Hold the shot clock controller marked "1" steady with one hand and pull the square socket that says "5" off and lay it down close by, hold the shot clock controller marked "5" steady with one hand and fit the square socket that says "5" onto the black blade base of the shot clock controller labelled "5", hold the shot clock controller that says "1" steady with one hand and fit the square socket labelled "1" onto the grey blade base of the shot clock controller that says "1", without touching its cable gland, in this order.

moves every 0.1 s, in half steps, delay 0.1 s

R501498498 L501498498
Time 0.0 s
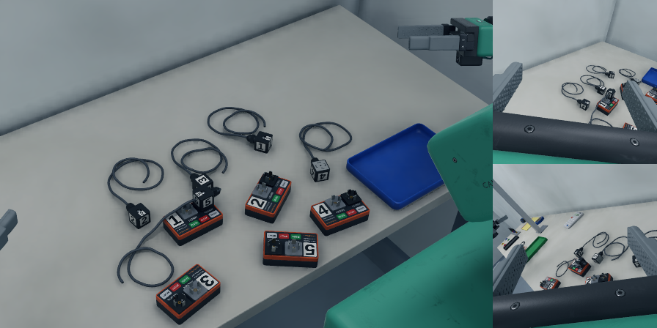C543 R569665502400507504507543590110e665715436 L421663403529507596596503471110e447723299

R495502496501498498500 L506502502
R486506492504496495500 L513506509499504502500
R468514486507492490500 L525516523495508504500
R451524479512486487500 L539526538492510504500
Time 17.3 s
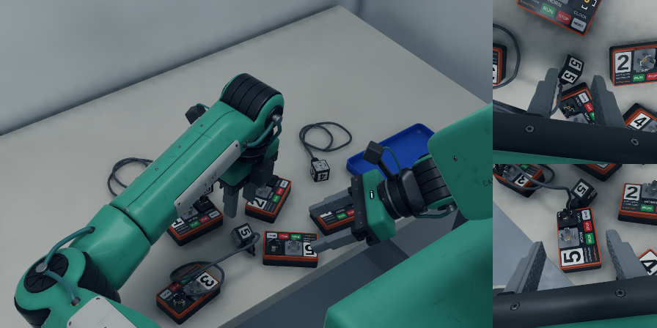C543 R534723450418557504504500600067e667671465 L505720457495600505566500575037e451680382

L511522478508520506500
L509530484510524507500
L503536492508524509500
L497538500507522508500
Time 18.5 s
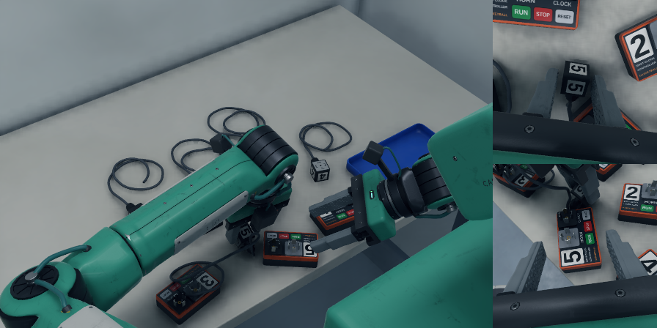C543 R534723450418557504504500600067e667671465 L506733455488598519585500552036e448683378

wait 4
L500496497
L498494499501500498500
L497492498502502491500
L496490495502504484500
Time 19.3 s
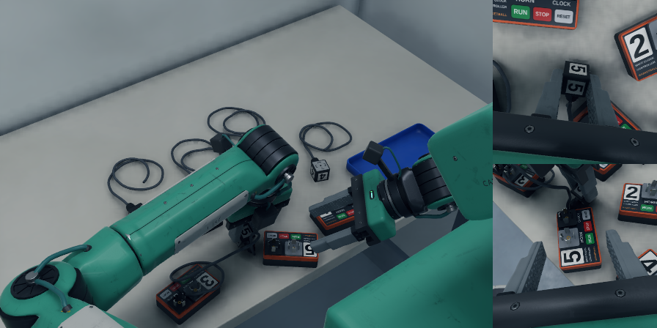C543 R534723450418557504505500600067e667671465 L506733455489598519585500552027e448683378

L494492495504506478500
L494494495506508472500
L492496497505508466500
L492498497506508465500
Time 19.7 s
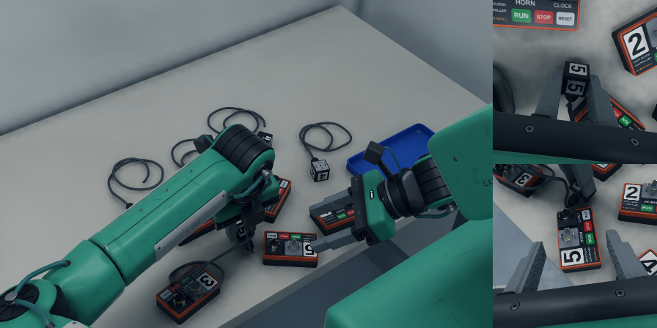C543 R534723450418557504504500600067e667671465 L505732455505598521586485548027e443686372

L492498497506508465500
L492498494506508465500
L491498496506508462500
L491500496506508462500
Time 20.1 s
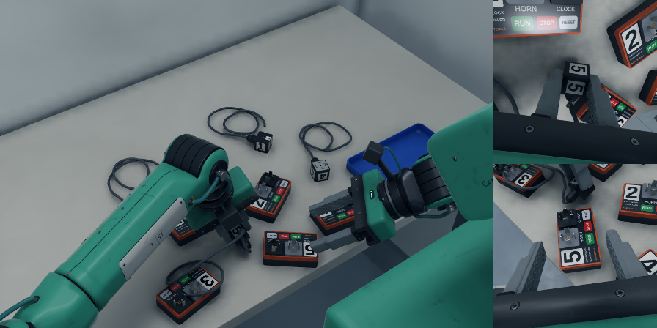C543 R534723450418557504504500600067e667671465 L503731454532591524582460542027e439692362

L491500496506508465500
L491500496506508465500
L492500497506508465500
L491502496506508465500
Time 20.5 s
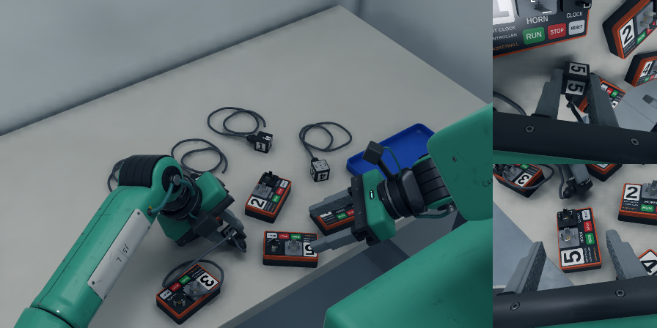C543 R534723450418557504504500600067e667671465 L501732454558578525570437534027e438699353

L492502497505508469500
L495500496505506474500
L497500498503504482500
L497500498501502488500
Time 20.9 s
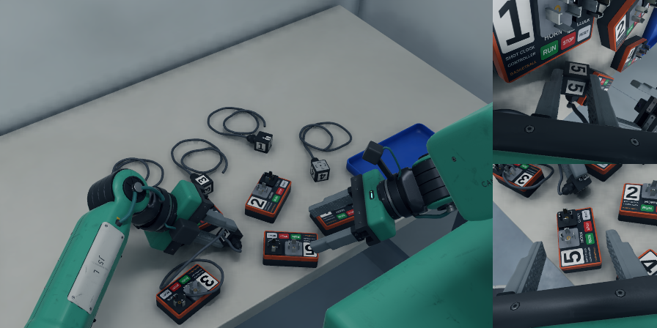C543 R534723450418557504505500600067e667671465 L499732454577559524553420528027e441706349

L500498497
hold
L500498497
hold
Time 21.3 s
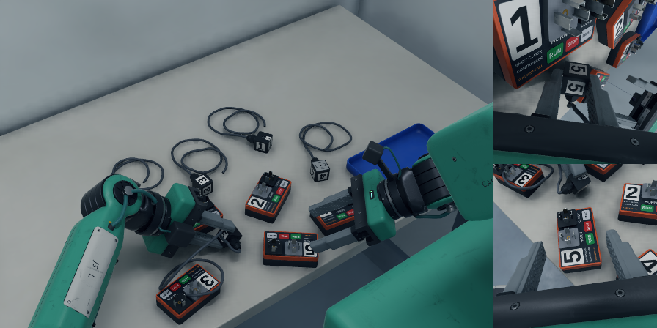C543 R534723450418557504505500600067e667671465 L499732454579556523550418527027e441707349

hold
hold
L500500497500500500510
L500502497500500500507
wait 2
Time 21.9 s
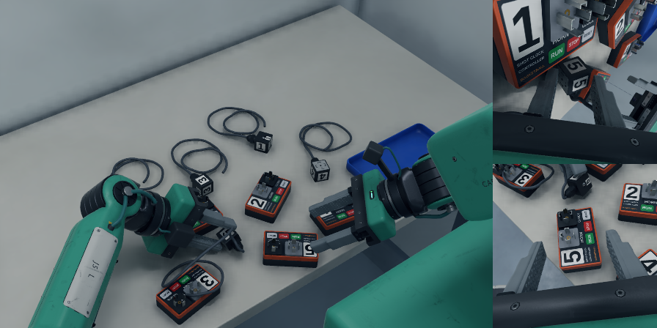C543 R534723450418557504505500600067e667671465 L499733453579557523550418527034e441707349

hold
L498498496
L495498496
L490496493
L485496489
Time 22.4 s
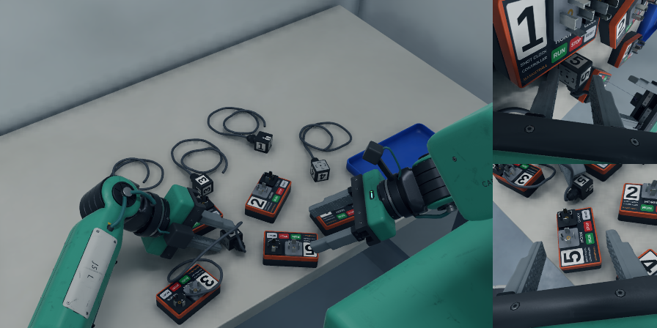C543 R534723450418557504505500600067e667671465 L499733453579557523550418527033e441707349

L483494490500500503500
L482490491501500506500
L485486494502498511500
L488482496500496520500
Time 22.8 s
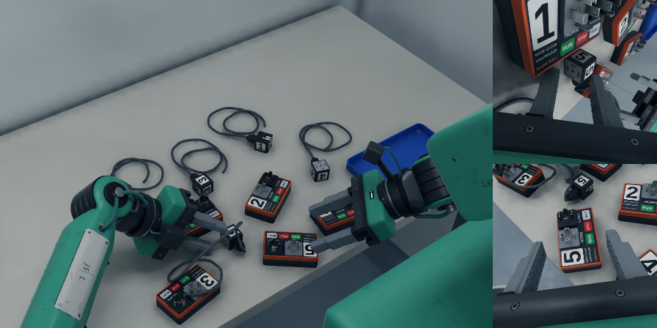C543 R534723450418557504505500600067e667671465 L495732452578558523552419527034e439706347

L488478499500494527500
L490478500499492532500
L492476501500490534500
L492476501500490537500
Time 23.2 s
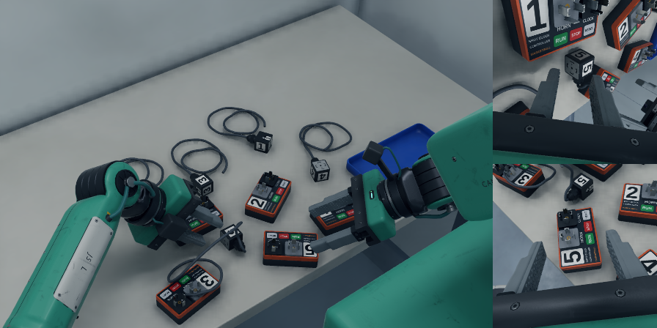C543 R534723450418557504505500600067e667671465 L493728452564572527565431530034e435699348

L497476500500492537500
L502476501498492536500
L504478501498492536500
L507480500500492537500
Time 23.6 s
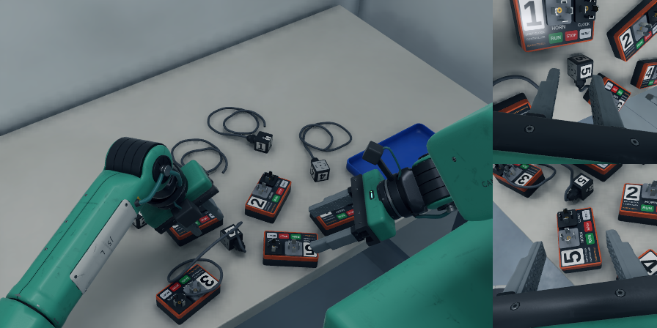C543 R534723450418557504505500600067e667671465 L492722453536588530581454536034e432688354

L511484498501492536500
L514486498500492534500
L515488496498492536500
L516492495498492536500
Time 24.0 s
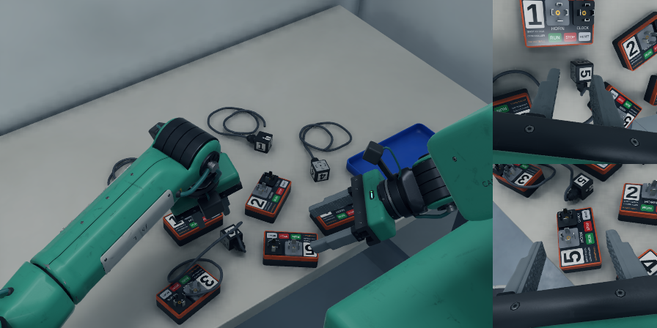C543 R534723450418557504505500600067e667671465 L494720453513594531588475541034e433682361

L515494496499492532500
L512494497501494526500
L508496496501496516500
L504496495498498509500
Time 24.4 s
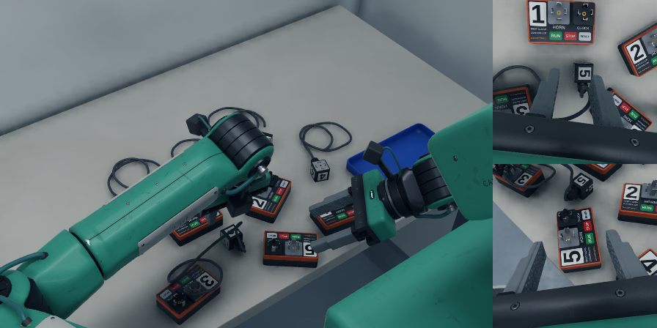C543 R534723450418557504505500600067e667671465 L498719452487594531589497546034e439677371

hold
hold
hold
hold
R498496499501496498500 L500498497502504501500
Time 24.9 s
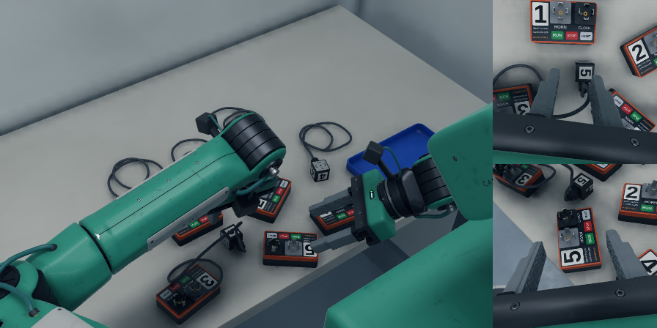C543 R534723450418557504505500600067e667671465 L498718452484594530588500547034e439676372

R494494501502490497500 L498496496505508504500
R491490506505482496500 L495492494505516506500
R487484511508476496500 L493488492506524509500
R485480514509470494500e471444529 L492486494509528512500
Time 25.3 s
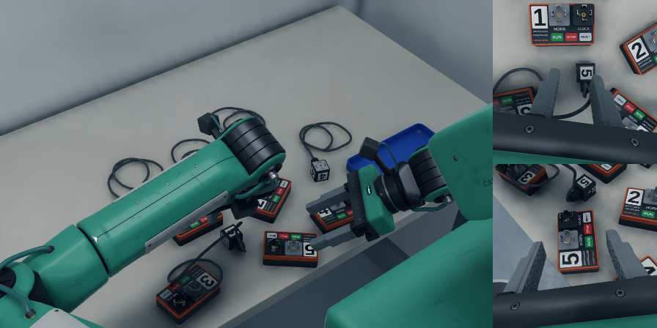C543 R533722451419559499497498600067e665667466 L498718452484593533591501541034e438675371

R485478517509466494500e466436530 L493486492509532512500
R484478518511464495500 L493484492508534513500
R484478515512464494500 L493484492508534513500
R481480513510464493500 L493484492511534513500
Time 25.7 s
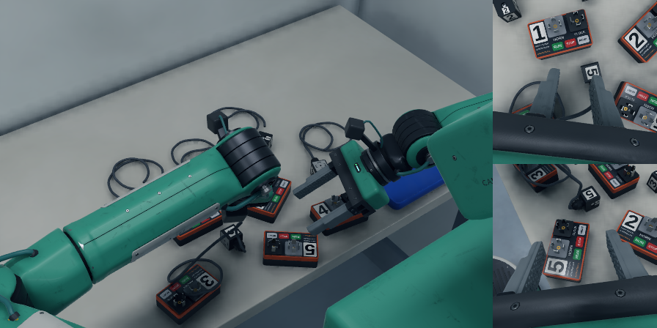C543 R529718455423562483472491596067e659655472 L496715451484589543598509518034e434672367

R479482512509464494475 L492486491511532513508
R477482511511464495500 L493486490509532512500
R476484509511464495500 L494484491509534512500
R472488507509466494500 L495484489509534512500
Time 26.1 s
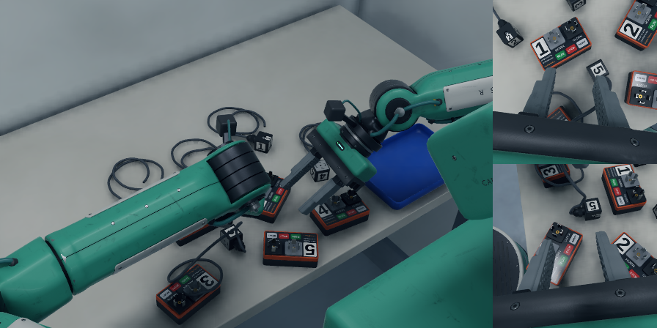C543 R525714459433567469447486584042e651654476 L494712449488584553598518494042e429668362

R472492507509466494500 L495486489509532512500
R471492506511464495500 L495488489509532514500
R469494505511464495500 L497488488509534514500
R469496505512466494500e428492517 L498488486509534512500
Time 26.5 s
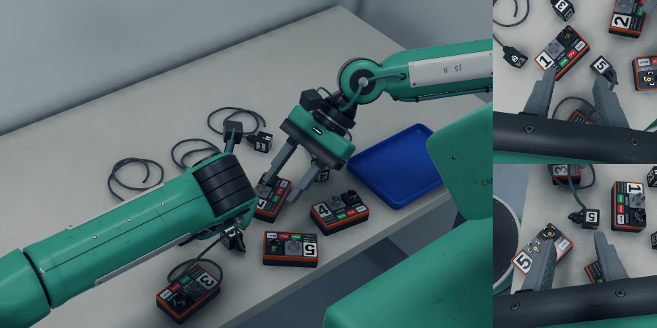C543 R519712461446572457426483565042e639655480 L493709447494579561591529471042e425666355

R468496504512466494500 L498488486509534512500
R469498502512466494500 L500490483509534512500
R469500502511466495500 L500492483509532512500e485482469
R469500502509466494500 L503494482511532513500
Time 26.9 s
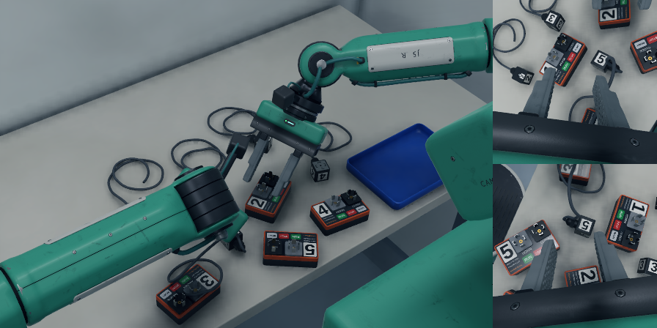C543 R512712462461578451411482541042e624653483 L493707445504574567578540451042e421663348

R469502502510466493500 L505494484511534513500
R469502502512464494500 L506496482508534513500
R470502500511464495500 L507498480508534513500
R472504501511466495500 L509498482509534512500
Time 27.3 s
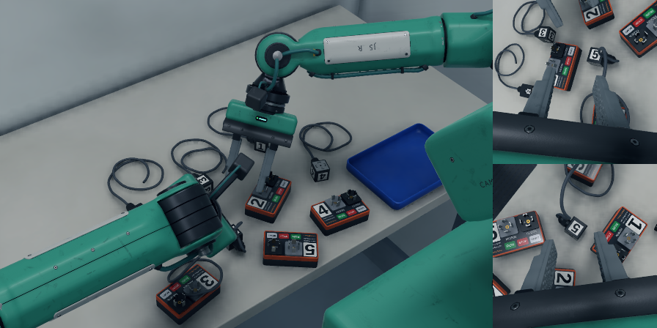C543 R504713463479583449402484514042e608653483 L494706441514570570559551437042e418659341

R472506501512466494500e421490489 L507498483509532512500
R472510501512466494500e423490486 L509498482509532512500
R474512501511466495500 L507500480508534513500
R481518499509466494500 L509500482508534513500e495470486
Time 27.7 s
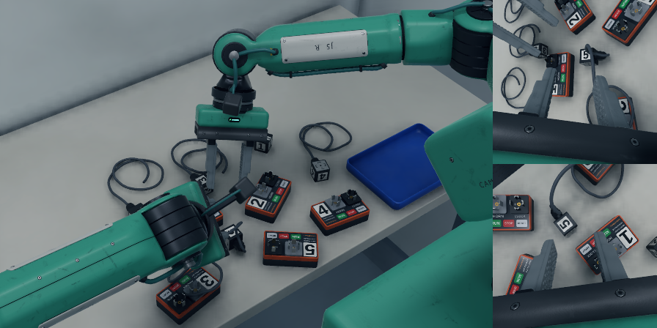C543 R498714463496588452402488487042e591651481 L495706437525567570536560429042e416656335

R488524496511464495500 L510500483509530512500e495466489
R496530495511464495500 L508500486507524510500e496472492
R505532494512466494500 L505498489504520508500e500482497
R508528493511470495500 L505498494502512504500e498490496
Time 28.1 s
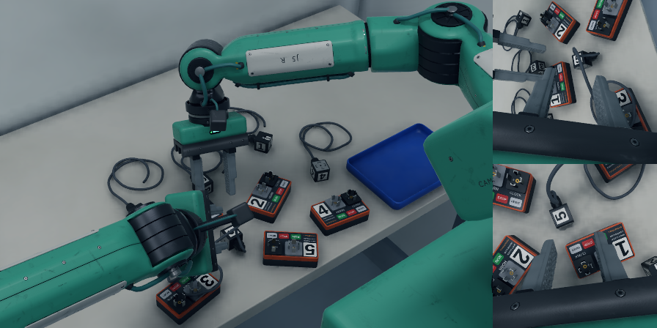C543 R495720463511591460409494460042e579652478 L497706434534565567514567427042e415650332

R510522493508474496500 L504498495502504501500e500492500
R509516494505482496500 Le502496504
R507510498504490498500
hold
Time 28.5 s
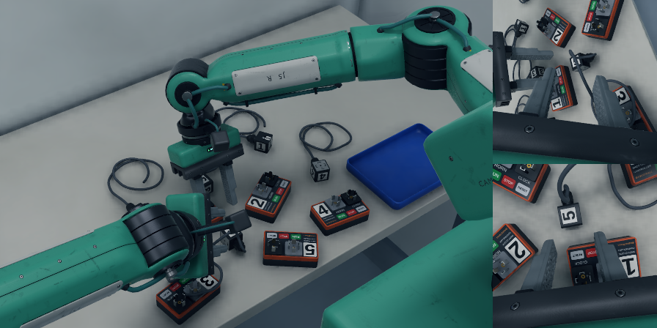C543 R496726462522592469418500443042e574652476 L497706433537565566508569428042e414648332

R501498498500498500500
hold
hold
R503498500
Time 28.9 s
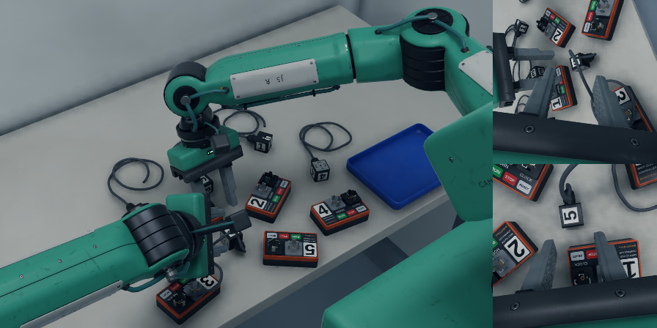C543 R496726462523593470420500441042e574652475 L497706433537565566508569428042e414648332

hold
R504498501 L504500501
R504498501
R504498501
hold
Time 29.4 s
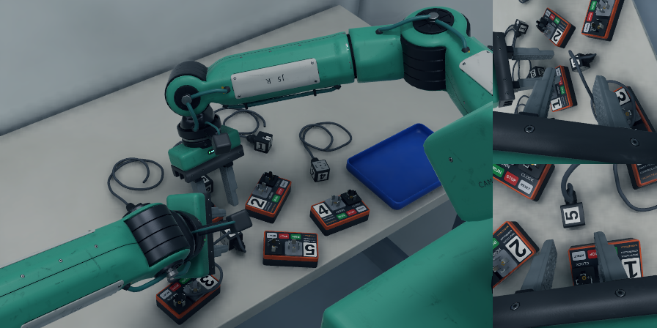C543 R497726462523593470420500441042e574652476 L497707433537565566508568428042e414649332

hold
R502502497
R505510494
R507520490
R508526489502502501500
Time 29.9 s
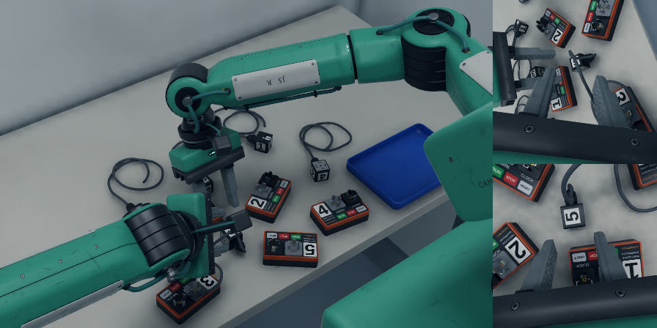C543 R497727461523593470420500441042e574653476 L497707433537565566508568428042e414649332

R509530487
R512532487499502502500
R510526490
R506518495
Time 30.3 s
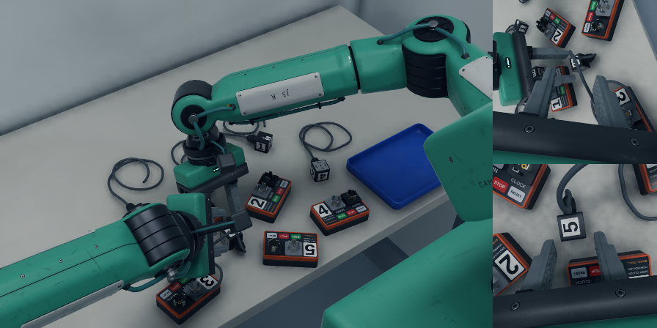C543 R499735458522593469419500442042e576657476 L497707433537565566508568428042e414649332

R504508495
hold
hold
R503498500500500500460
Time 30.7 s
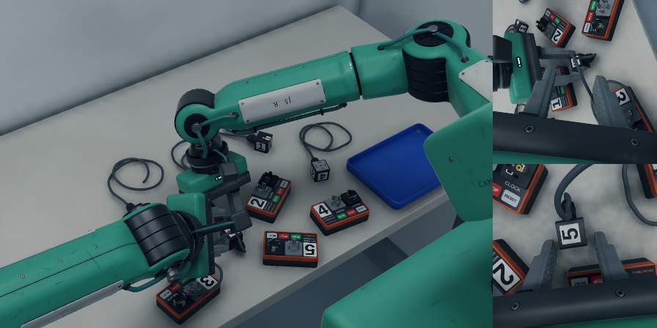C543 R499737458522593469419500442042e576658476 L497707433537565566508568428042e414649332

hold
R503500500
hold
hold
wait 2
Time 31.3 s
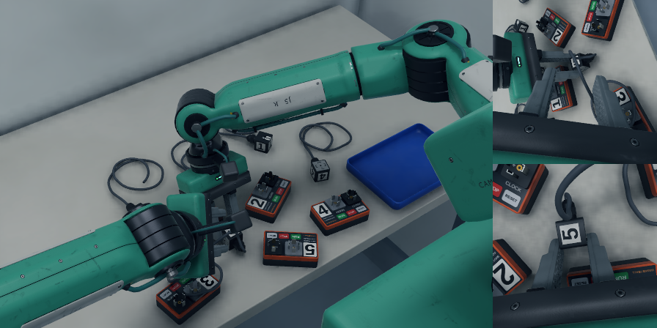C543 R499737458522593469419500442026e576658476 L497707433537565566508568428042e414649332

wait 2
R503496500
R503492500501502498500
R501484498500506497500
R502480497498510496500
R506480499498518493500
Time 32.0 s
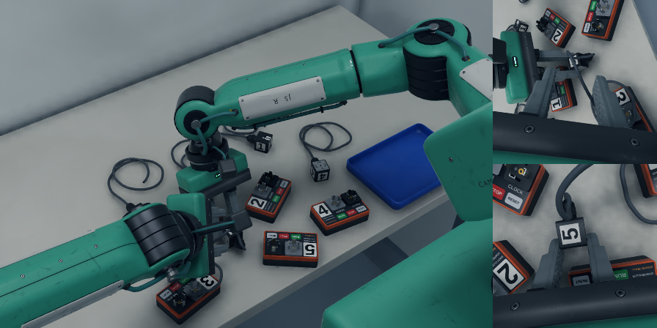C543 R499735458522592468417501444026e576657476 L497707433537565566508568428042e414649332

R508482499495524489500
R507486498492530487500
R507490498493532485500
R510490497493532485500
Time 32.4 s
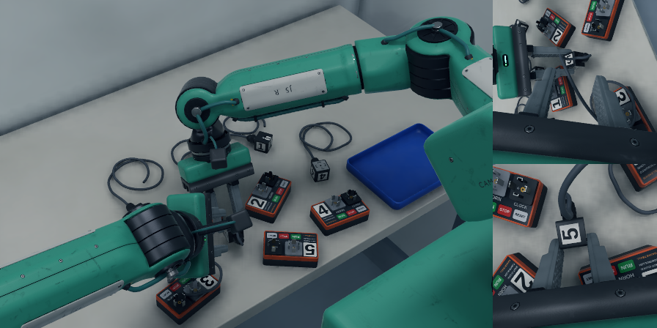C543 R501732458523589460408507462026e577657477 L497707433537565566508568428042e414649332

R510490497493532485500
R508492496493534485500e504500501
R509492494493534485500
R510490497493532485500
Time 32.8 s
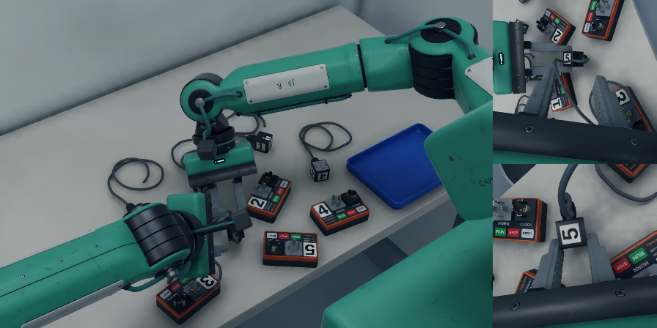C543 R502730457522584450402517486026e579657477 L497706433537565566508569428042e414649332

R510492497493532485500
R509492494493534485500
R508492493492534487500
R509492494492532487500
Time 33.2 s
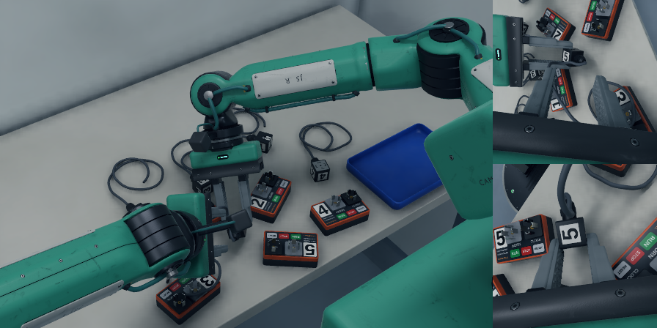C543 R504728456516578439405529512026e584659479 L497707433537565566508568428042e414649332

R509492494493532485500
R509492494493534485500
R508492493493534485500
R508492493493532485500
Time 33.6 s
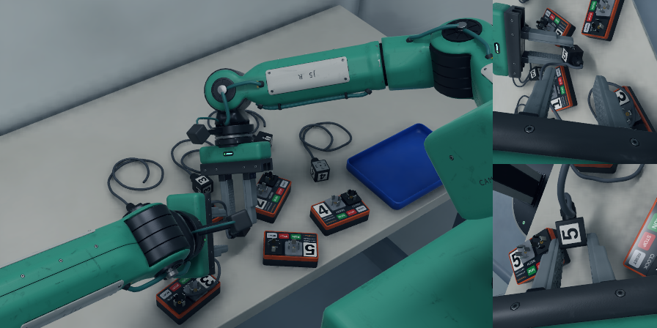C543 R505727455508573432415541534026e589659480 L497707433537565566508568428042e414649332

R508492493493532485500e521496505
R508494493493532485500e524496505
R508494493493532485500e526500505
R508494493492534487500e524502505 L503498500
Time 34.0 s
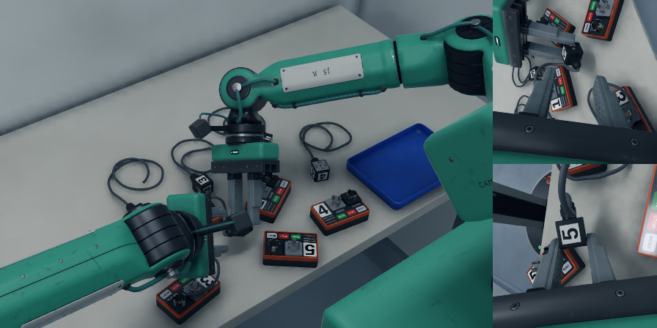C543 R507726454501570428429551549026e593659481 L497707433537565566508568428042e414649332

R508494493492534487500
R506494492493532485500
R506494492492532484500
R506494492493534485500
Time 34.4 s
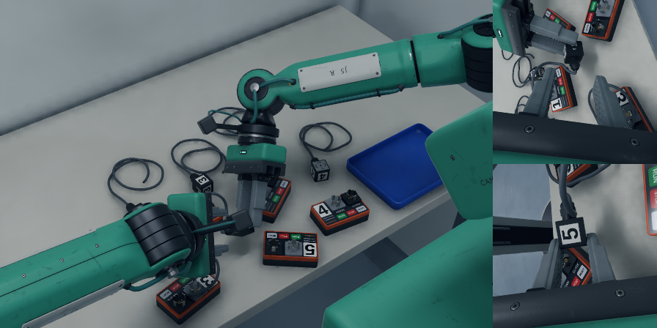C543 R508725453490566426450561561026e600658482 L498707433537565566508568428042e414649332

R506494492493534485500
R506494492493532485500
R506496492493532485500
R505496494494530488500
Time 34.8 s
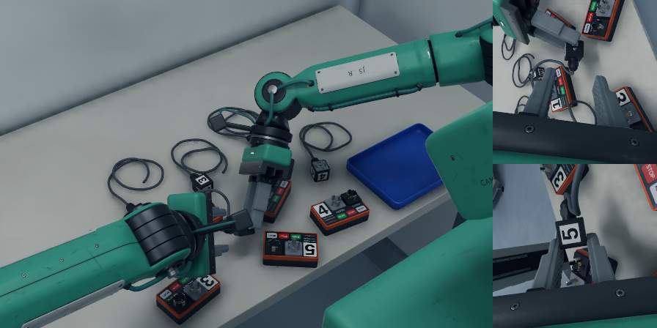C543 R509724451477564427478570568026e609657483 L498707433537565566508568428042e415649332

R505496494495526489500
R504498495496518492500
R501498496498510496500
R501498496500504497500
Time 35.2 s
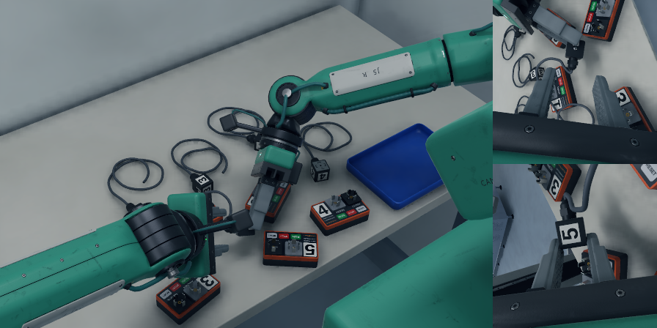C543 R509724450470563428492573568026e612656483 L498707433537565566508568428042e415649332

hold
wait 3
R498498499
Re490496500
hold
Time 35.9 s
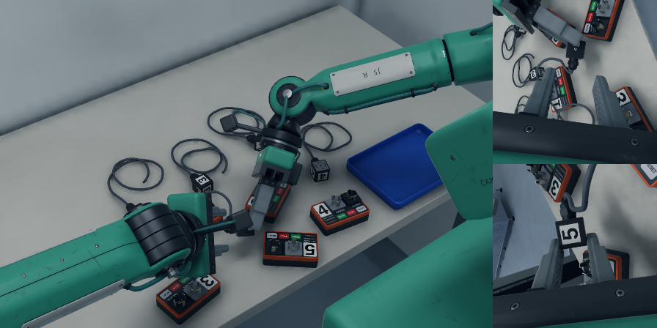C543 R509724450470563429493573568026e612656483 L498707433537565566508568428042e415649332

hold
hold
L505504504500502500497
L510510510500502503500
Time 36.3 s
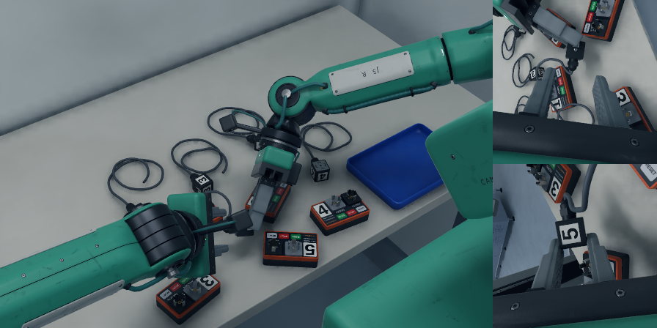C543 R509724450470563429493573568026e612655483 L498707433537565566508568428042e415649332

L515520521499502504500
L519528529499504504500
L525534533501506506500
L524534535501506506500
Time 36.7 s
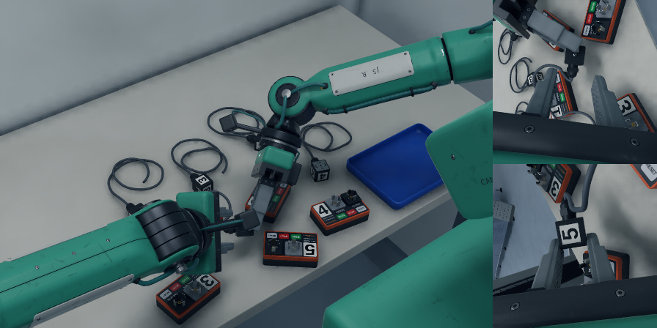C543 R509724450470563429492573568026e612655483 L501712439537567565504568427039e417653342

L517526527499504504500
L513516517
L508506506
L502500501502500501500
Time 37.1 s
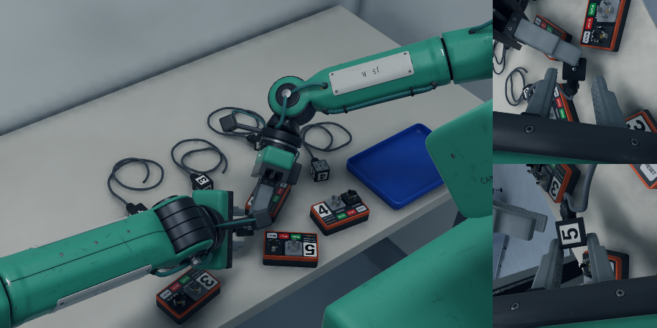C543 R509724450470563429492573568026e612655483 L505717444537568563501568427039e420655347

hold
L501500498
hold
hold
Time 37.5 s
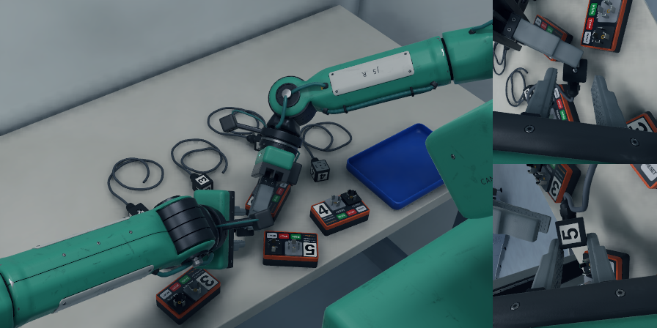C543 R509724450470563429492573568026e612655483 L505718445537568564500569427039e420656348

hold
hold
hold
L500498497
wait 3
L503500500500498497500
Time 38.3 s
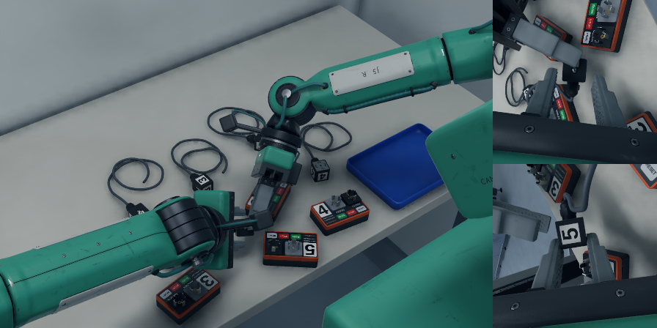C543 R509724450470563429492573568026e612655483 L505718445537568564500569427039e420656348

L503504502501496496500
L506510509501494496500
L508512513500492493500
L511514515500494493500
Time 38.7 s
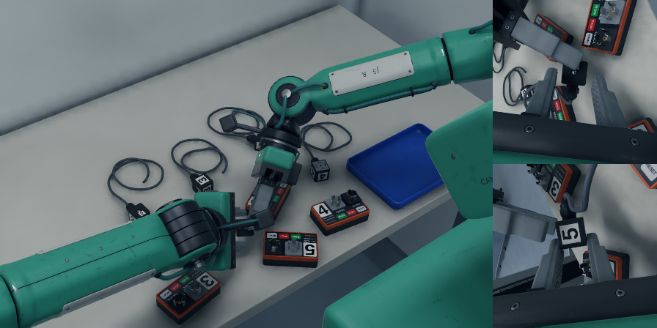C543 R509724450470563429492573568026e612655483 L505719446537566565505568427039e420659348

L510516517501496496500
L508514513
L506510509e506508512
L504504505e502504507
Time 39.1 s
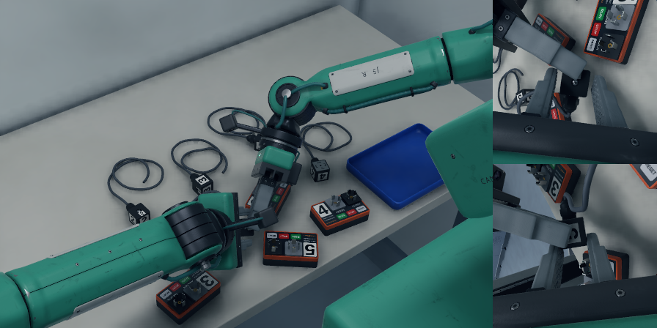C543 R509724450470563429492573568026e612655483 L507723450537565566509568427039e422664351

Le502502504
hold
L502500497501500498462
Le500496503
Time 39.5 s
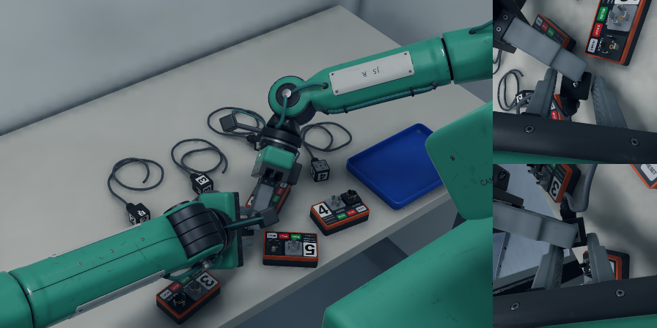C543 R509724450470563429492573568026e612655483 L507723450537565566509568428039e423665351

hold
hold
hold
R501498498500502500500 L500498497
hold
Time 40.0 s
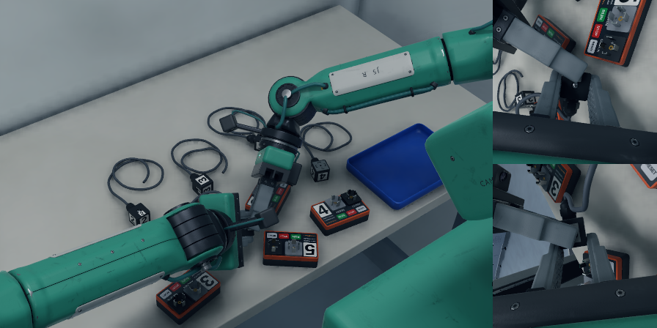C543 R509724450470563429493573568026e612655483 L508724450538565566510568428028e422664351

hold
R501498498500500500512
hold
hold
